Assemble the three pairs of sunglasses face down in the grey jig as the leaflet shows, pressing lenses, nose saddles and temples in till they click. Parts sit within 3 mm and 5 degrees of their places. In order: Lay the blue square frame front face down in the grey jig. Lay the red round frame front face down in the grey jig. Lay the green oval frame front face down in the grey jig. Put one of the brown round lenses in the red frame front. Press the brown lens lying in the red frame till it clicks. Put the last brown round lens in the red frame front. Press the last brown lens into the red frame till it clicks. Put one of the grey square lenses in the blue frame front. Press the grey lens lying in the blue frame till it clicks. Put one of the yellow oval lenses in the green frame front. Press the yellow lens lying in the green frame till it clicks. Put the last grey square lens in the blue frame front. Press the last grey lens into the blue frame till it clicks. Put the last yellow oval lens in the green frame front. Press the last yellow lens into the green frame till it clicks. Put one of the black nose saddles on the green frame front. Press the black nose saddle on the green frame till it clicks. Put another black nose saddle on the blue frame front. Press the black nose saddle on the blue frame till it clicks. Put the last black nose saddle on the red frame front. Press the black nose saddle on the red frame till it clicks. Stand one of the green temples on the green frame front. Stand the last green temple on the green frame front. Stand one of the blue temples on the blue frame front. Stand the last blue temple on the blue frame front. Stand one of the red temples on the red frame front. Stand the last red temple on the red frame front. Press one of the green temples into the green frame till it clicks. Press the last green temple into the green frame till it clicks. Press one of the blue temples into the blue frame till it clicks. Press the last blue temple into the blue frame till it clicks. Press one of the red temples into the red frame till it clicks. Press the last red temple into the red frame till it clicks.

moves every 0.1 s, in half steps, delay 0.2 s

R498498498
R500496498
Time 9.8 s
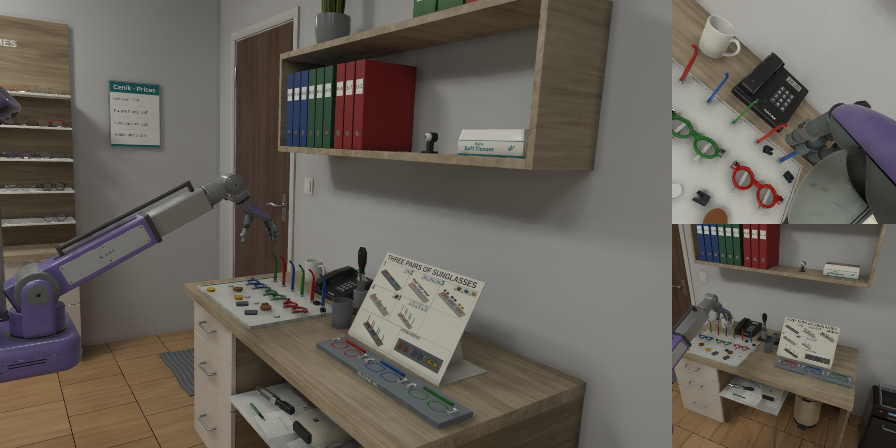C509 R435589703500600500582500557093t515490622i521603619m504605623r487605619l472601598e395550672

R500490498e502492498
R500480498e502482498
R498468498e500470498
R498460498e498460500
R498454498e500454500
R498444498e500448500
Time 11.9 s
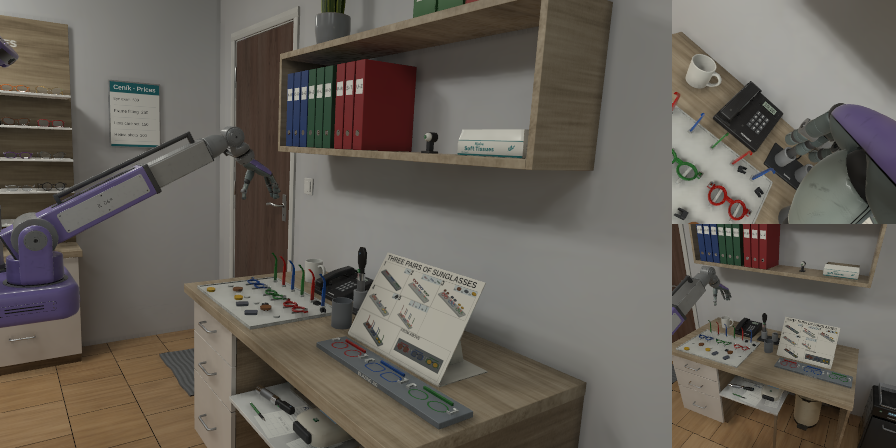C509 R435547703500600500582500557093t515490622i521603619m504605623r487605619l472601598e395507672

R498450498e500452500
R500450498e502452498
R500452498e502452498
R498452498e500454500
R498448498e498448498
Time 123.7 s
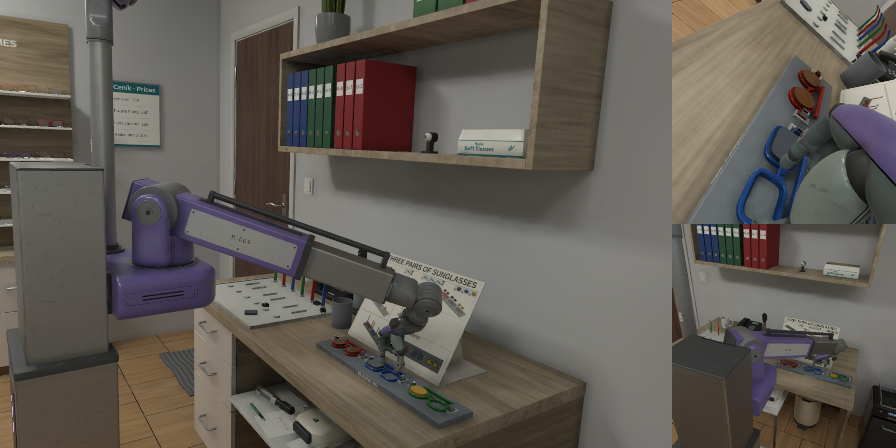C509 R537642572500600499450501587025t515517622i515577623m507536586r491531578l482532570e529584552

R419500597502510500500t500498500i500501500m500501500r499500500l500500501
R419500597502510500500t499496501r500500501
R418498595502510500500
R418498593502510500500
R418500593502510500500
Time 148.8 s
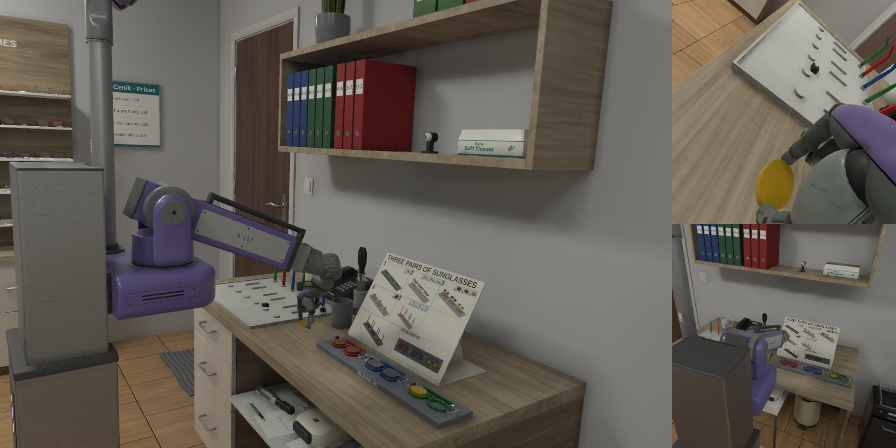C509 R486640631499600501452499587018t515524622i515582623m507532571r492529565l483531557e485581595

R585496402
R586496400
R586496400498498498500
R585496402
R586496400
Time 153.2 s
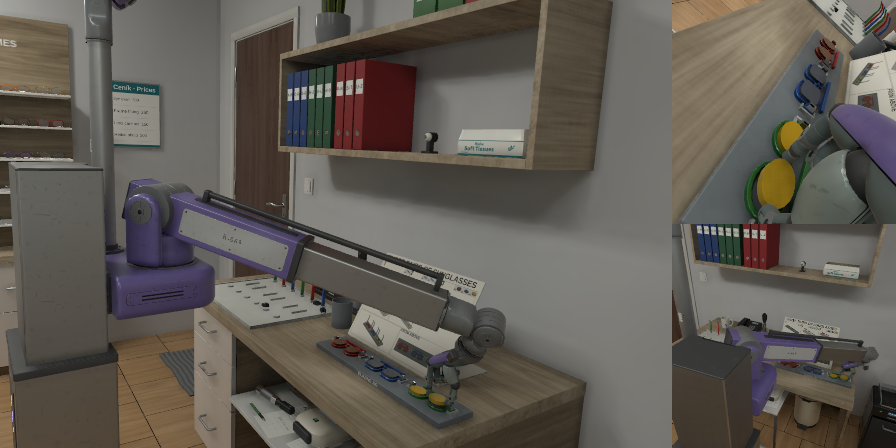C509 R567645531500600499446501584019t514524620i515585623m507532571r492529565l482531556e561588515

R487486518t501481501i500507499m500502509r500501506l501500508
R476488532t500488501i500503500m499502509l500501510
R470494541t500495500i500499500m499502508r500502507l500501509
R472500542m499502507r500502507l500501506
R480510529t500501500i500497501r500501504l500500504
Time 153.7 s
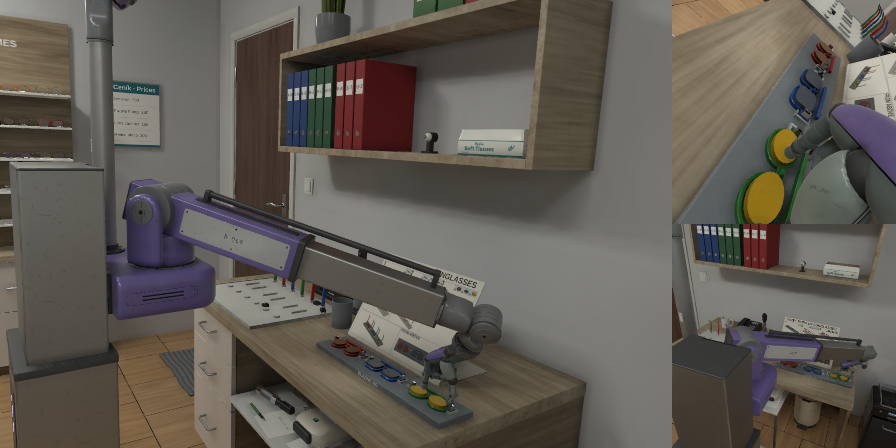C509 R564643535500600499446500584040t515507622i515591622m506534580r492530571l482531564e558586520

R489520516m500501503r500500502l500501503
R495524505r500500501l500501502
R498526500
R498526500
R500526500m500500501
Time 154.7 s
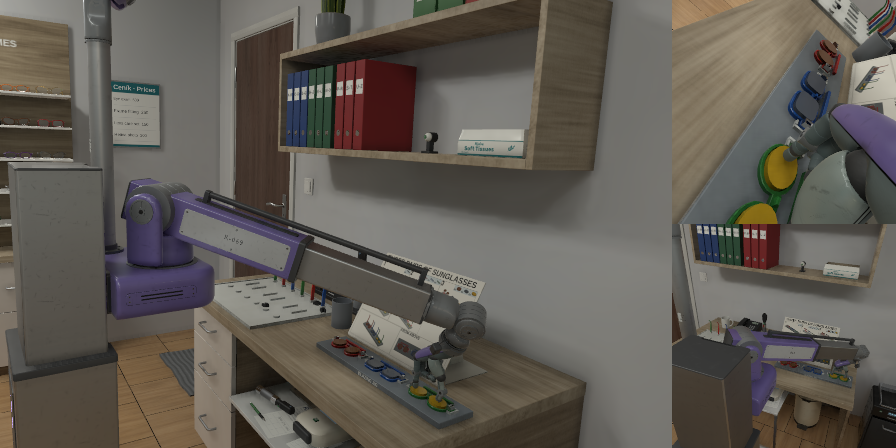C509 R560646540502600497446503584040t514507621i515587623m506536587r492531578l482532570e554588524

R500480498t500501500
Rt500499500
hold
hold
R500502502506500503500
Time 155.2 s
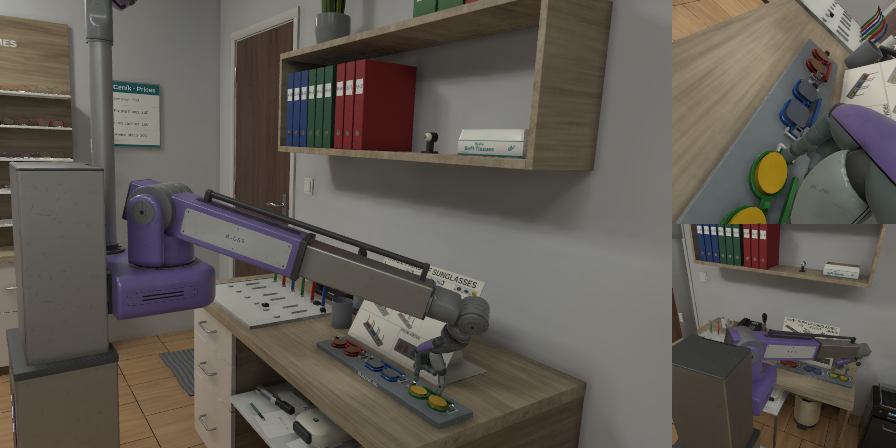C509 R561642540500600499446500584038t515509622i515587623m506536587r492531578l482532570e555585523

R500506502511500504500
R500512502511500506500
R498516500508500503500
R500514500504500503500
R501508496
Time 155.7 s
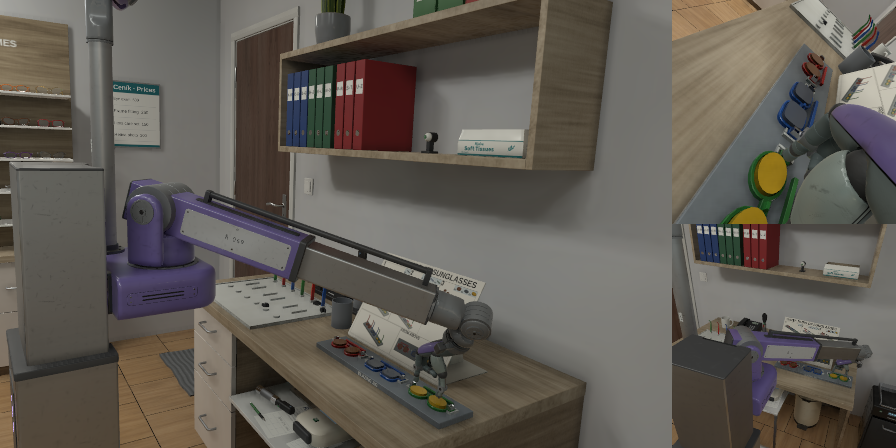C509 R561643541497600505446494584039t515508622i515587623m506536587r492531578l482532570e557589521

R503504494
R503506494
hold
R500504498
Rt500496500
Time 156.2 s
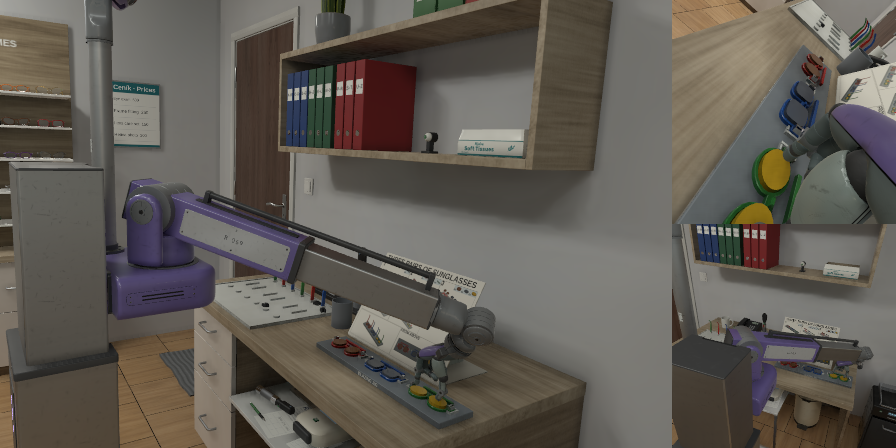C509 R561644540496600506446493584036t515511622i515587623m506536587r492531578l482532570e558589520

hold
Rt500495500
R498498502
R495488503
R493482507502500500500
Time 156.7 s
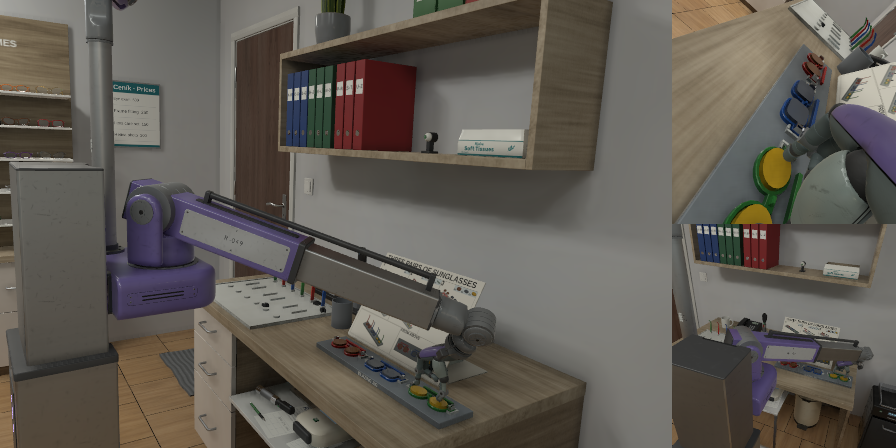C509 R561645540496600506446493584037t515509622i515587623m506536587r492531578l482532570e558589520

R490484512504500501500t500501500
R484492523506500503500
R475498536509500506500
R475502536509500506500
R482508521
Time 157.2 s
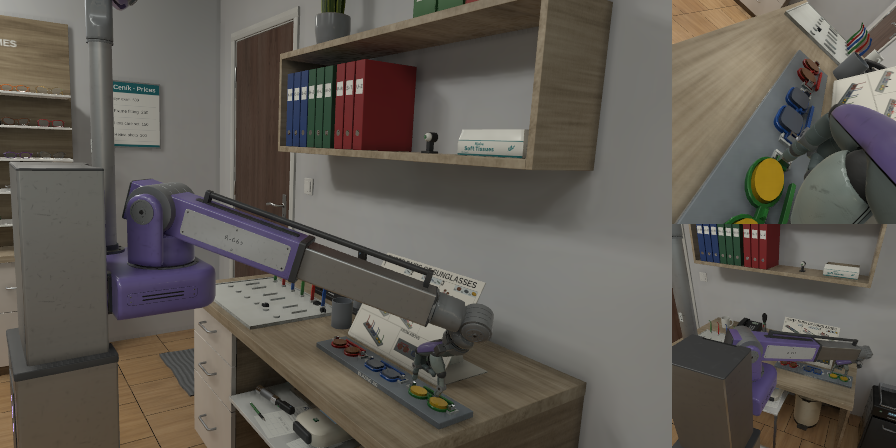C509 R559642543495599509446490584039t515507622i515587623m506536587r492531578l482532570e555588522

R493512507
R498512500
R502508498
R503504494
R503500492
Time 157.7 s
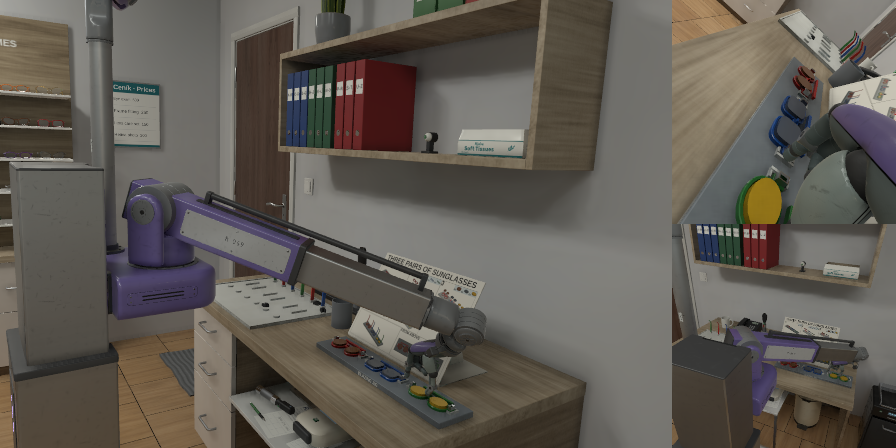C509 R556645547493599512447486583039t515508622i515587623m506536587r492531578l482532570e554591524

R501498492
R501490496
R500482498
R503478496
R506484491496500499500
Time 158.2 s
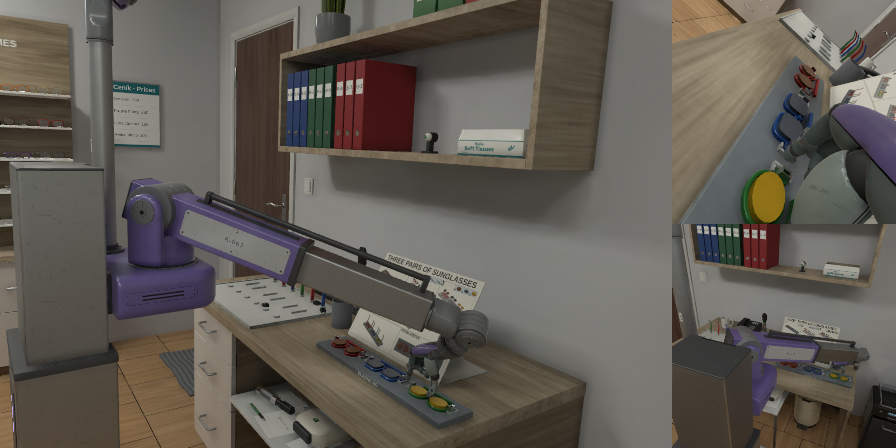C509 R557644546493599512447486583038t515508622i515587623m506536587r492531578l482532570e555590523

R511492482494500497500
R520498469491500494500
R520500469491500494500
R513500482
hold
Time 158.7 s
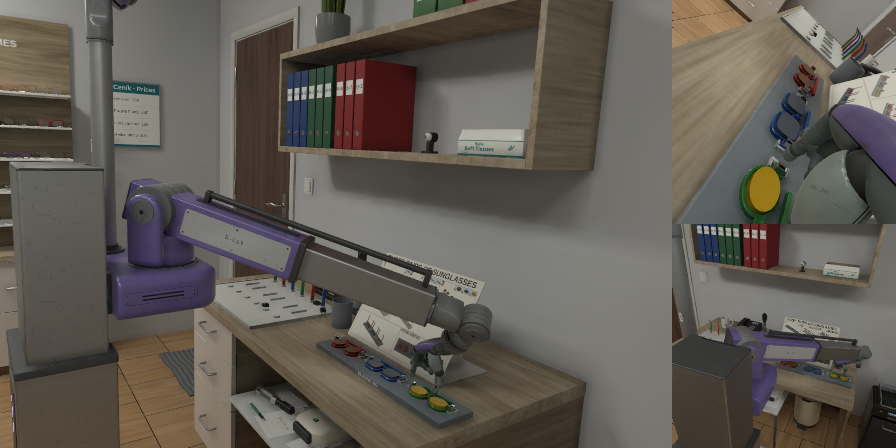C509 R560642541495600508446491584038t515508622i515587623m506536587r492531578l482532570e557587520

hold
R498498500
hold
R498498500
R498506502
R498518502496500497500
R496528501
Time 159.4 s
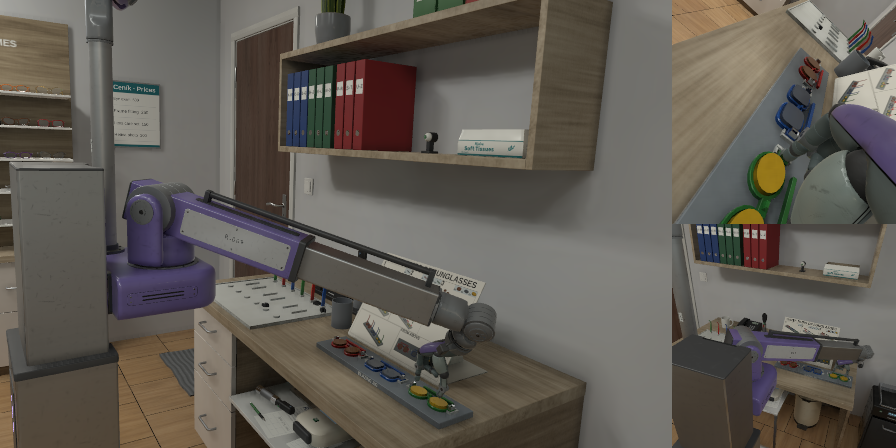C509 R561642540496600506446493584038t515508622i515587623m506536587r492531578l482532570e557587520

R496532501495500495500
R496528501
hold
R498524502t501499501
hold
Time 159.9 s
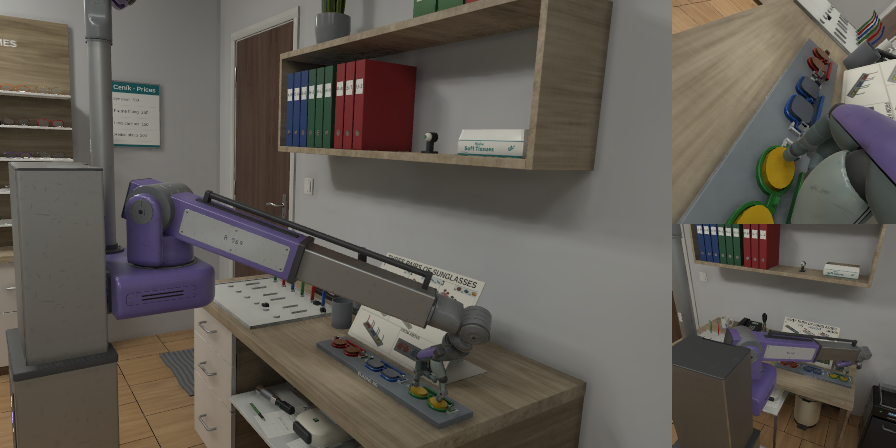C509 R561646540500600502446499584038t514509621i515587623m506536587r492531578l482532570e556589522

R500506502t501499502
R500478502t502499502
R500466500
R498470498
R498488500t500500499
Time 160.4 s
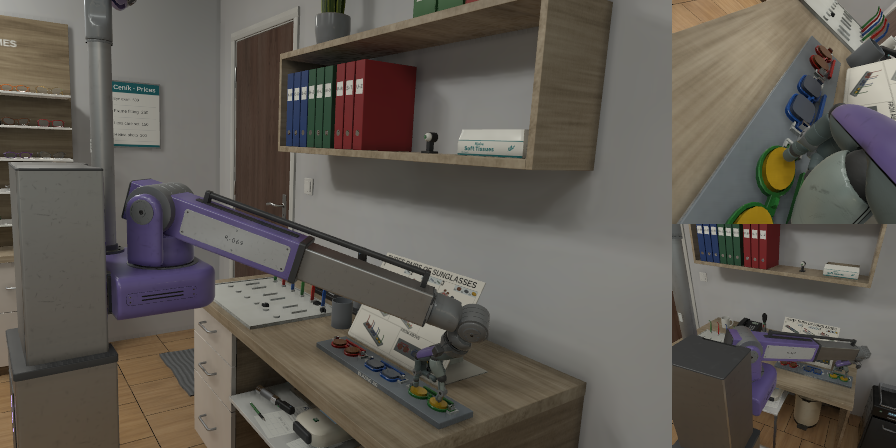C509 R561644540499600502446498584039t515508623i515587623m506536587r492531578l482532570e555586522

hold
Rt499500499
R497498504i500497500
R484498521500502500500t500504500i500494500
R470498543500506500500t500508500i500491500
R450498572500508498500t500510500i500490500
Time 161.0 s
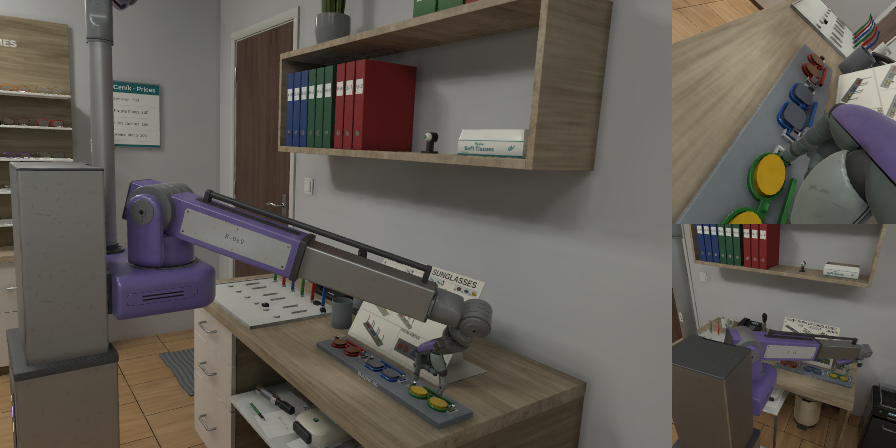C509 R560641540498600503446496584038t515508622i515585623m506536587r492531578l482532570e555586522

R439498590500512498500t500508500i500489500
R430498603500512498500t500505500i500494500
R428500605500514498500t500505500
R428500605503512496500t500506500i500498500
R428500605503514496500t500507500
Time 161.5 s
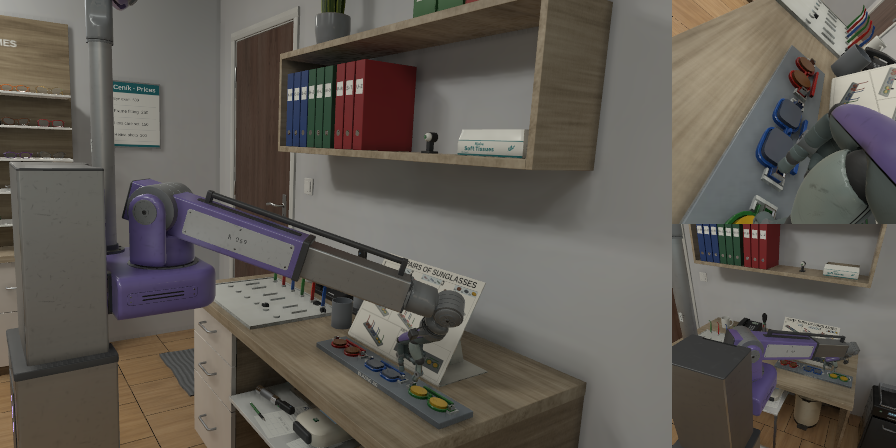C509 R547641560500600503453498588019t515519622i515572623m506536587r492531578l482532570e538585540

R430498603503514496500t500503500
R430500605502514498500i500501500
R430500603502512498500t501513496i501487498m500500498r500500498l501500499
R428500605502512498500t500501500i500501500m500501500r499500500l500500501
R428498605503514496500i499501501l500500501
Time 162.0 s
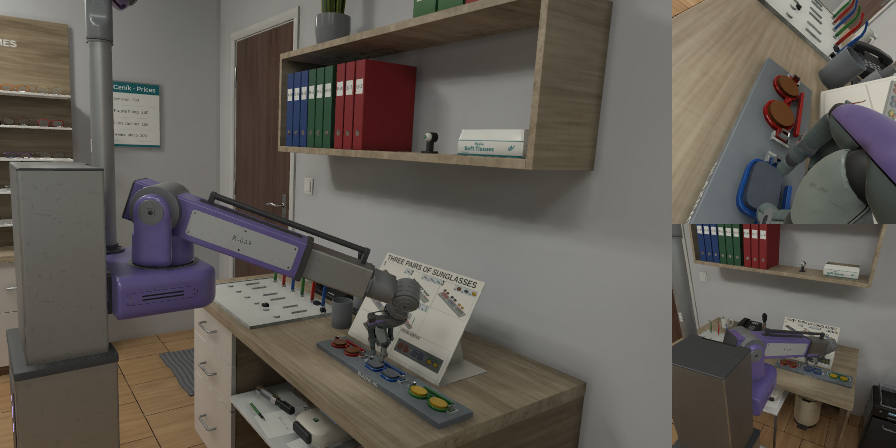C509 R531642585502600503464498593012t515526622i516570623m506536587r492531578l482532570e518584559

R428498605503514496500t501512496i502489497m500499499r500499499l501500500
R430500605500514498500t500498500i500502500m500499500r501500500l501500501
R430500607500512498500t499496501i499504500r500500501
R430500605502514498500r500500501
R428498603503514496500
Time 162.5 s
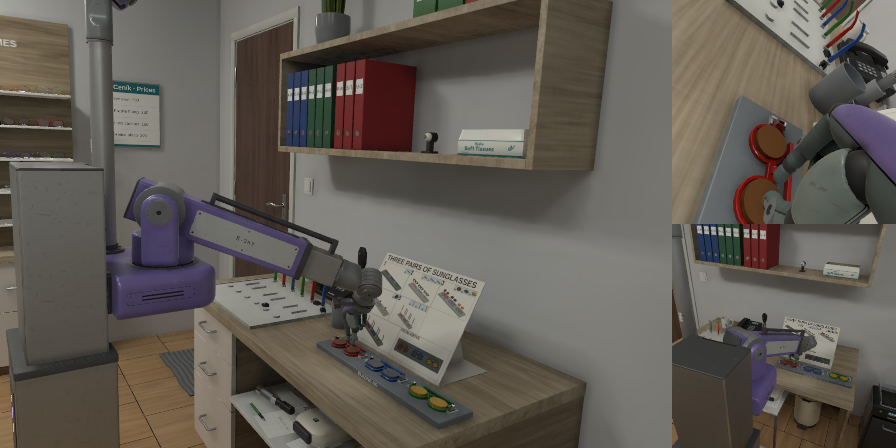C509 R514642611505600502474499597002t516533620i516564622m506536586r492531578l482532570e498583579

R428500603502518498500r500500499
R428500603502520498500
R428500605502524500500
R428498603502528500500
R429498601502532500500
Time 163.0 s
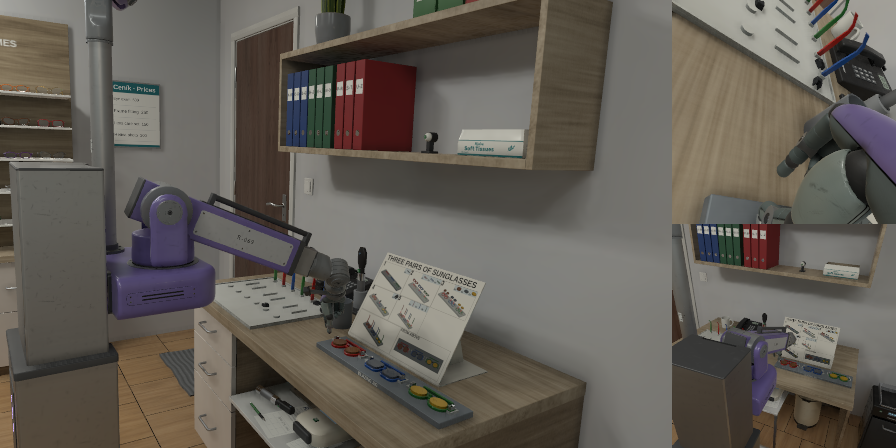C509 R496642636507600501488500599010t515527622i515568622m506536587r492531578l482532571e478582598

R427500600502536502500
R424500602502540502500
R424500602502542502500
R424500602504542503500
R424500602504542503500
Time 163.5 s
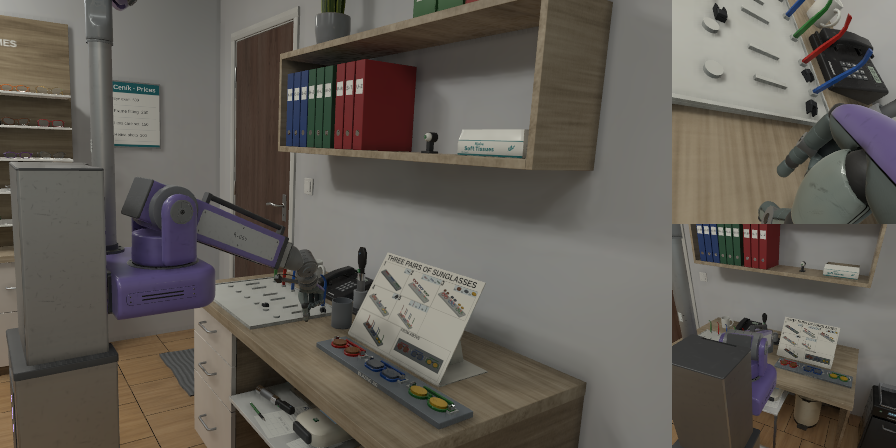C509 R479642661506600499517500598010t515527622i515568622m506536587r492531578l482532571e457582618

R425498600503542505500
R425498600503544505500
R425498600503544505500
R425498600504544503500
R427498596504542503500
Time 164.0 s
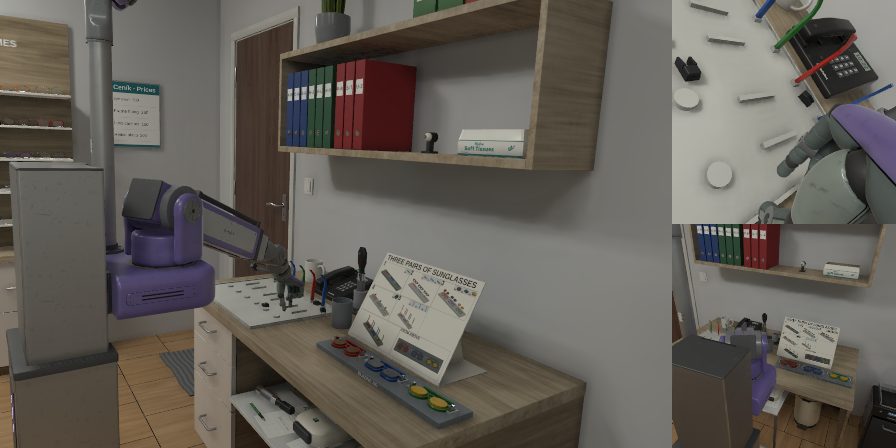C509 R460642685502600498551500586010t515527622i515568622m506536587r492531578l482532571e437583641

R430498591504540503500
R446498571504530503500
R463498548502522502500
R482500523
R493498507502504500500
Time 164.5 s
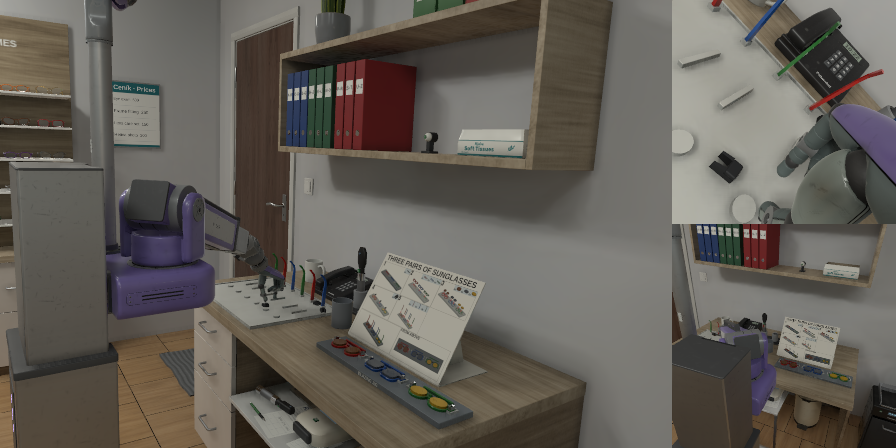C509 R444642706500600500575500566010t515527622i515568622m506536587r492531578l482532571e421584663

R500498500
hold
hold
hold
R501498496
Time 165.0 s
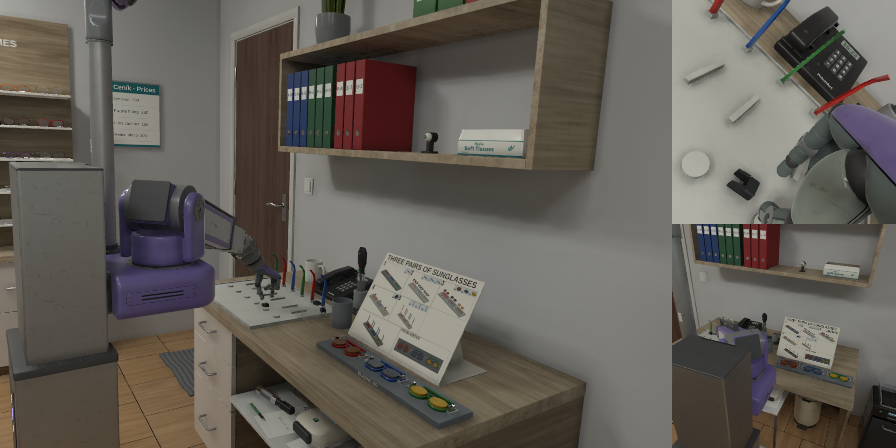C509 R443642709500600501577500564010t515527622i515568622m506536587r492531578l482532571e420584664

R503498494
hold
hold
hold
R496516509
R492532519498500500500
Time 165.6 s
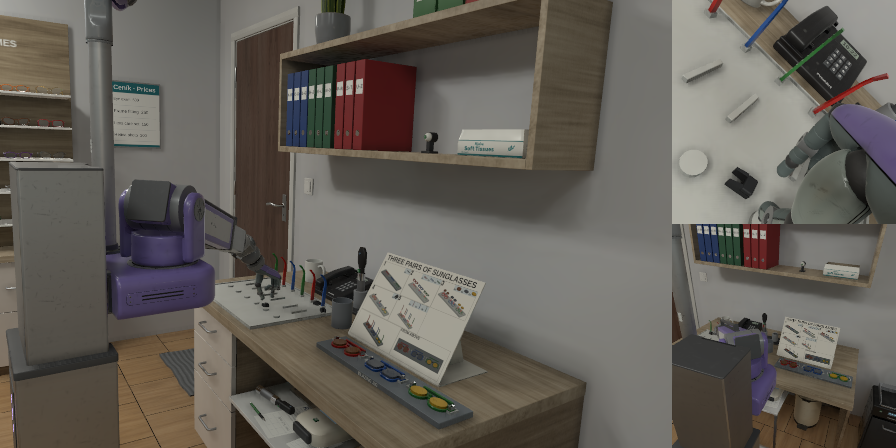C509 R443642708500600501577500564010t515527622i515568622m506536587r492531578l482532571e420584664

R492540521
R496536513
R497522504
hold
hold
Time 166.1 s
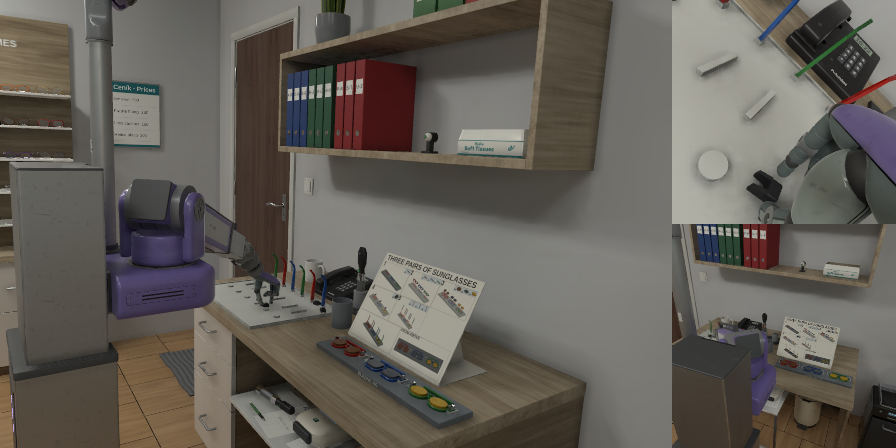C509 R442650712500600500577500564010t515527622i515568622m506536587r492531578l482532571e419591668

R500498498
hold
Rt500503500i500501500
Rt500505500i500500501
hold
Rt500504500i500498500
Rt500504500i500495499
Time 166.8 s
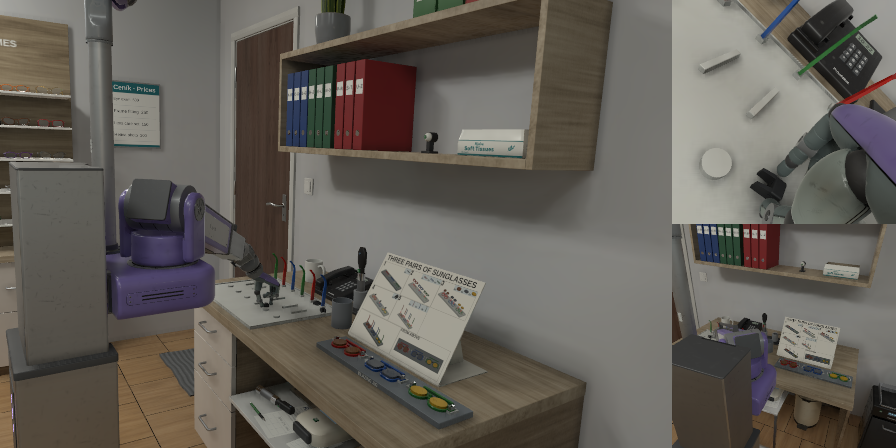C509 R442651712500600500577500564006t515531622i515568623m506536587r492531578l482532571e419591668

Rt500504500
Rt500504500i500498500
Rt500499500i500504501
Rt500503499i501500500m500500499r500500498l500500499
Rt501509497i501493499m500498496r500499496l501499497
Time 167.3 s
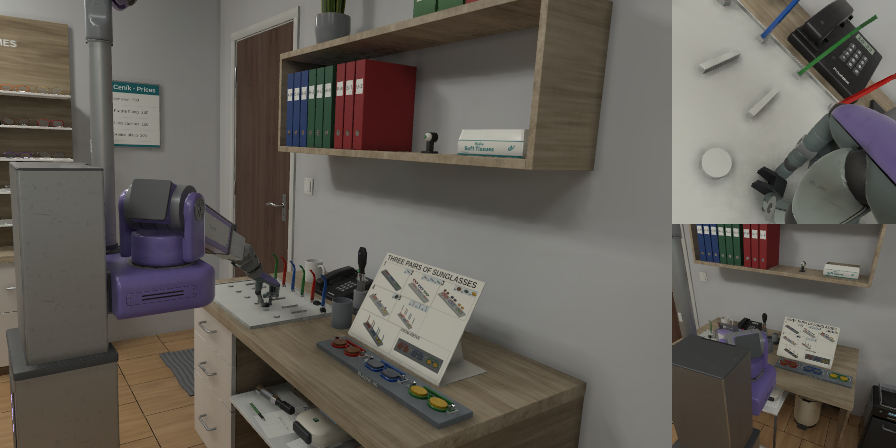C509 R442651712500600500577500564001t515535622i515566623m506536587r492531578l482532571e419591668

Ri501492499m500498496r500499496l502499496
Rm500498496r500499496l502500496
Rt501508497i501491498m500498496r500499496l502500496
Rm501499496r500499496l501499496
Rm501499496r500499496l501499496
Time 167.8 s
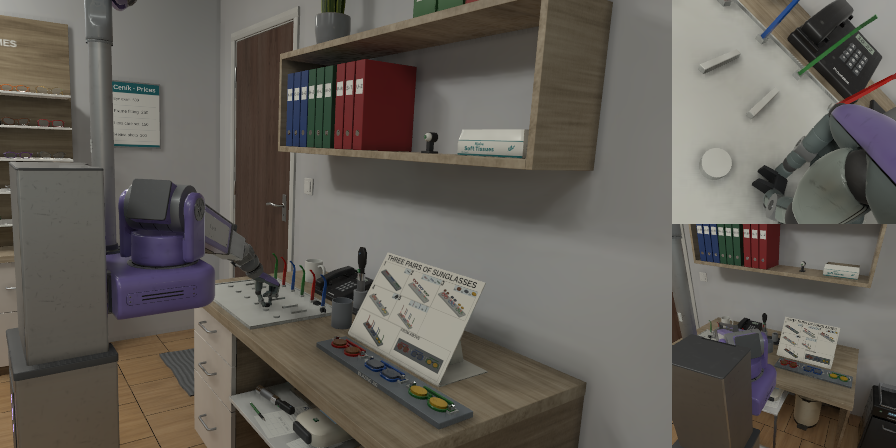C509 R442651712500600500577500564000t515537621i516565623m506533581r492530574l483531565e419591668

R500496498t501508498m500499496r500499496l501499496
R503482496m500499496r500499496
R505468495500498500500m500499496r500499496l500500498
R510468488500496500500m500499496r500499496
R519478475500494500500
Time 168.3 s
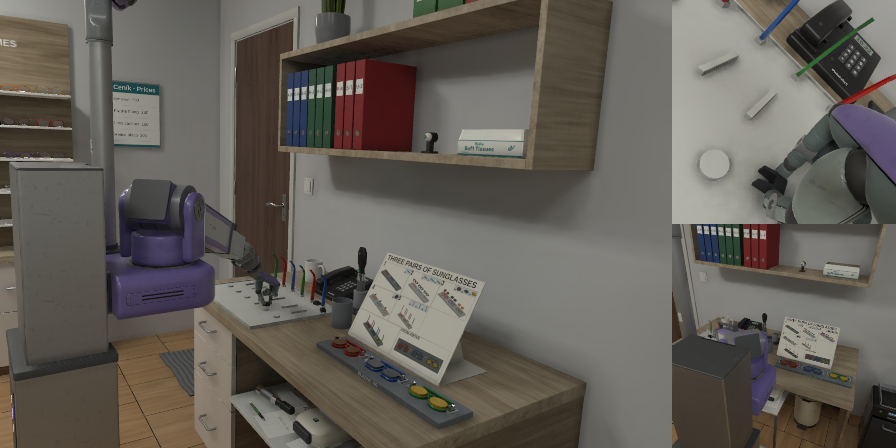C509 R442648711500600500577500564000t515537622i516564622m507532575r492528568l484530559e420589668

R542488449500490500500m500500497r500500497l501501499
R563490422502484500500
R576490406502480500500
R581490401500478500500m500501498r499501498l500500499
R581492403500478500500
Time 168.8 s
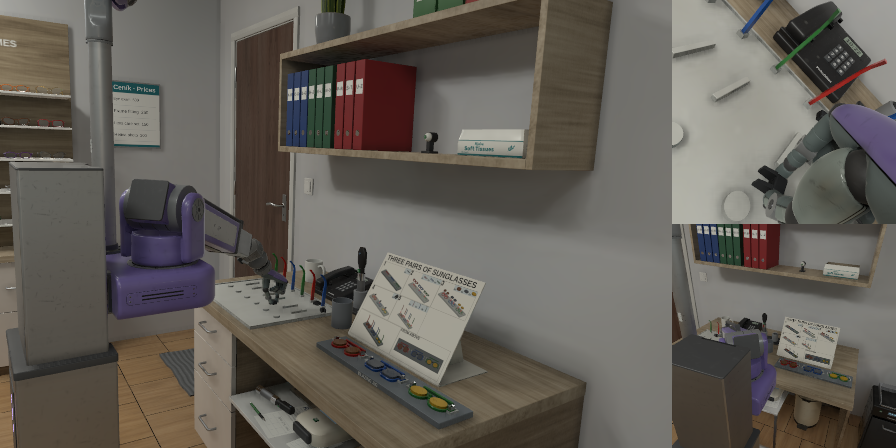C509 R453644698500600500570500572000t515537622i516564622m507532571r492528565l483531557e430585653

R581492403500478500500
R579492403500480498500
R579492403500480498500
R579492403500478498500
R579492403498478500500
